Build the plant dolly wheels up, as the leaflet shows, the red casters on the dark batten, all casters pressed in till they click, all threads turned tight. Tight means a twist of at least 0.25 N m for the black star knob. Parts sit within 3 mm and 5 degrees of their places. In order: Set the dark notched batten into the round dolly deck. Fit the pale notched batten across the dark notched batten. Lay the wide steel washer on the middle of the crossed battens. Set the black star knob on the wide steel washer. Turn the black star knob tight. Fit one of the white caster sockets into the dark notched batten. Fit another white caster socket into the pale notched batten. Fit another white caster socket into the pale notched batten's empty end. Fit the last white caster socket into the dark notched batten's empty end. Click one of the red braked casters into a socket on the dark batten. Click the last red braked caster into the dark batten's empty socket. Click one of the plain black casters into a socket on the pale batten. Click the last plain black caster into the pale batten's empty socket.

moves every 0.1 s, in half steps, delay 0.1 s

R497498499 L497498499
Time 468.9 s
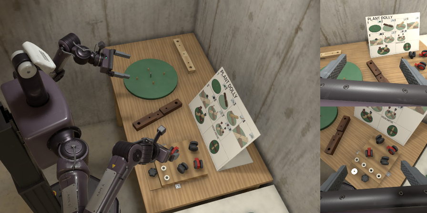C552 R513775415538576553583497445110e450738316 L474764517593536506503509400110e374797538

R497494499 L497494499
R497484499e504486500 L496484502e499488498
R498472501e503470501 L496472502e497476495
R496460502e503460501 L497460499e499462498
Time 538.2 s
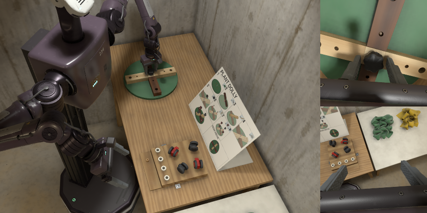C552 R480740374565576500503497400110e363703368 L498833576500600499416500446051e474696599

L498498501500384500500
L498500501500384500500
L498500501500386500500
L498500501500384500500e487510504
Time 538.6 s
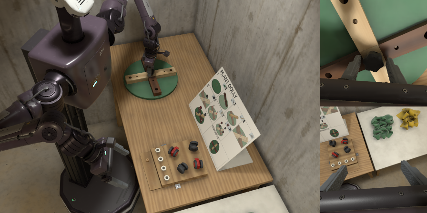C552 R480740374565576500503497400110e363703368 L498833576500600500488500401051e473696600

L498498501500384500500
L497498499498386501500
L497498499498386501500
L498500501501384502500
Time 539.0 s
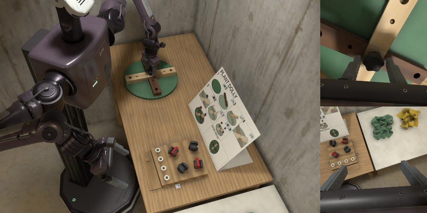C552 R480740374565576500503497400110e363704368 L498833576500600499568499427051e470697600

L500500500501386502500
L499500498500386500500
L497498499500386500500e487506504
L496498500500384500500
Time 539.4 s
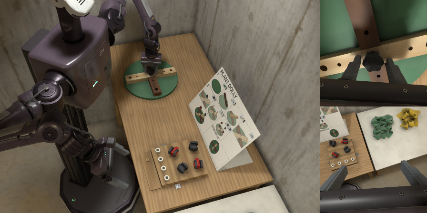C552 R480740374565576500503497400110e363704368 L498833576500600500600500505051e470698601

L498498501500384500500
L498500501500386500500
L500500500500386500500
L497500499498384501500e490506503
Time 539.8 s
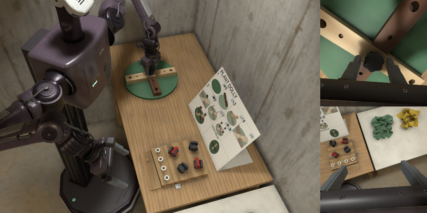C552 R480740374565576500503497400110e363703368 L498833577500600500561500580051e467699601

L497498499498384501500
L498498501500386500500
L498498501500386500500e486510503
L497500499500392500460
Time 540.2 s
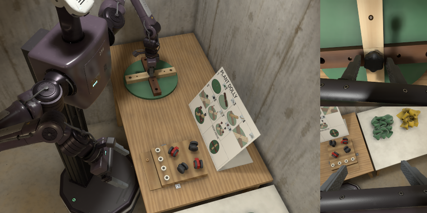C552 R480740374565576500503497400110e363703368 L498833577500600500478500598051e466700602

L497500499500434500460
L497498499500478500460
L500498500498496501500
L500498500500500500461
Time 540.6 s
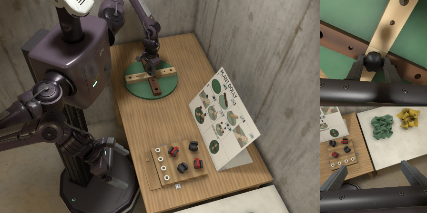C552 R480740374565576500503497400110e363704368 L498833576500600500441500581036e464702602

L500500500500500500500
hold
hold
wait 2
L500500500500548500500
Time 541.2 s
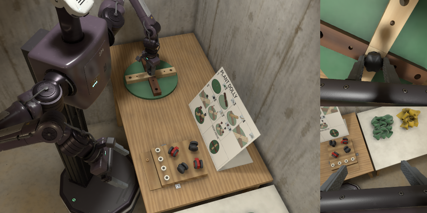C552 R480740374565576500503497400110e363704368 L498833576500600500441500580035e464702602

L500500500499598498500
L500500500499614498500
L500500500500616500500e504498500
L500500500499616498500
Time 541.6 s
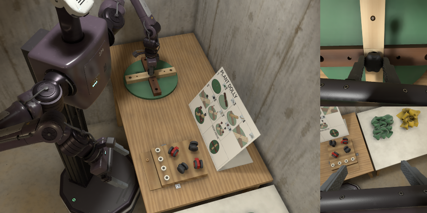C552 R480740374565576500503497400110e363704368 L498833577500600500494500600035e466700602

L499500498499616498500
L499500498499616498500
L499500498499614498500
L499500498499614498500
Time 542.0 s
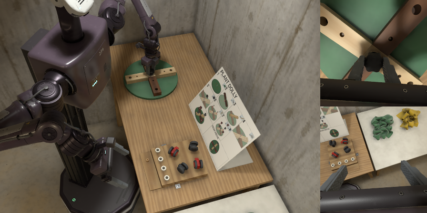C552 R480740374565576500503497400110e363703368 L498833577500600500573500569035e468699601

L499500498499616498500
L498500496499616498500e500498500
L498500496499614498500
L498500496499614498500
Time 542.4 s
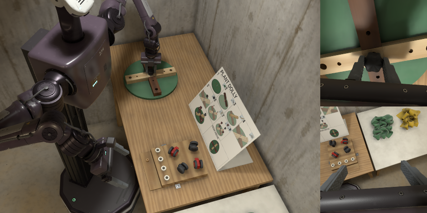C552 R480740374565576500503497400110e363703368 L498833577500600500599500488035e469698601

L496500497499616498500
L496500497497616499500
L496500497497616499500
L496500497497614499500
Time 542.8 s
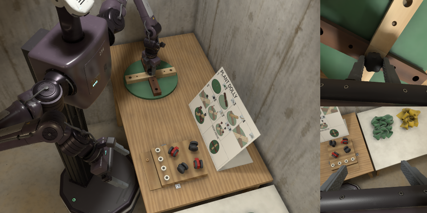C552 R480740374565576500503497400110e363703368 L498833577500600500555500416035e471697600

L496500497497614499500e500500500
L496500497497616499500
L496500500497616499500
L496500500498616501500
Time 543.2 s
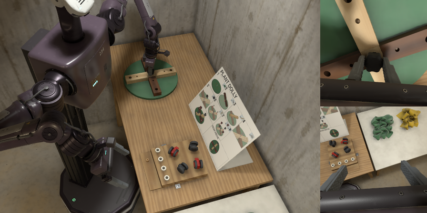C552 R480740374565576500503497400110e362703368 L498834577500600500472500404035e472697600

L496500500498616501500
L496500500498616501500
L496500500500606500516
L498500501500566500500
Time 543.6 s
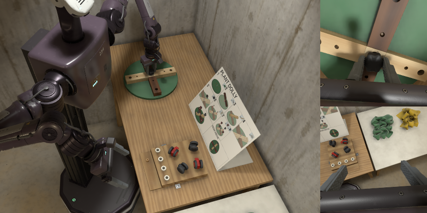C552 R480740374565576500503497400110e362703368 L498834576500600500408500461035e474696599

L498500501498524501500
hold
L498498501
hold
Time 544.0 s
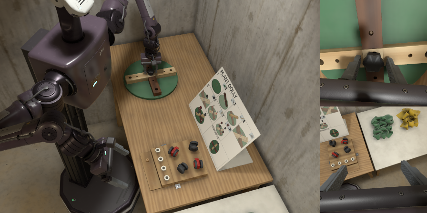C552 R480740374565576500503497400110e362703368 L498834576500600499401500489051e475696599

L500498500500492500500
L498500501500452500500e493502504
L498500501500408500500
L498498501500388500500
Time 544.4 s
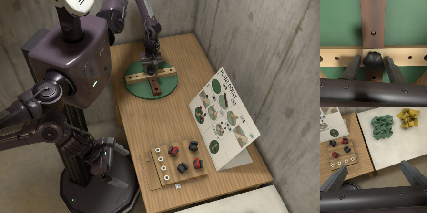C552 R480740374565576500503497400110e362703368 L498834576500600499403500474051e475696599

L497498499500386500500
L497500499500386500500e487508504
L498500501500386500500
L498498501500384500500
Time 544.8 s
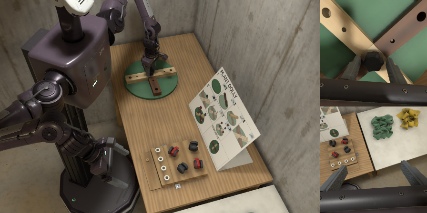C552 R480740374565576500503497400110e362703368 L498834576500600499456499410051e473697600

L498498501501384502500
L499500498501386502500
L497500499500386500500
L498498501500384500500
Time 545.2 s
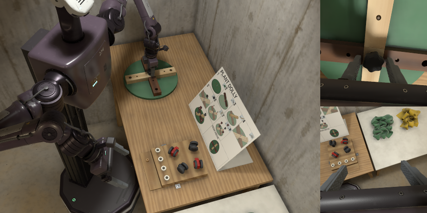C552 R480740374565576500503497400110e363703368 L498834576500600500541500409051e472698600

L498498501500384500500e487506504
L498500501500386500500
L498498501500386500500
L496498500498384501500
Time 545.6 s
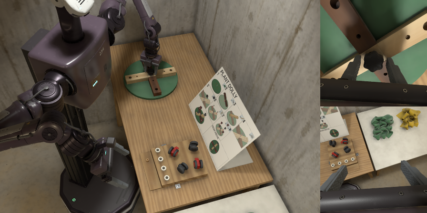C552 R480740374565576500503497400110e362703368 L498834576500600500596500473051e469699601

L497500499500384500500
L499500498500386500500
L497498499500386500500e490506503
L498498501500386500500
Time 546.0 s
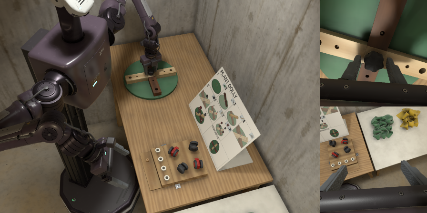C552 R480740374565576500503497400110e363703368 L498834576500600500583500556051e468699601

L498500501498386501500
L498500501498384501500e490506503
L498498501500384500500
L500498500500386500500
